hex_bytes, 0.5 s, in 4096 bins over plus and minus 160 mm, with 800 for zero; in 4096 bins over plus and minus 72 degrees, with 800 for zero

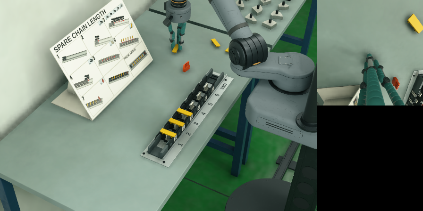R 76 1254 1779, -1 100 0, 98 1 18, 21. Base. Camera 1272, 0 67 74, 100 0 0

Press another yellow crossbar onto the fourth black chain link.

51E7A34757F480566DE77800800800
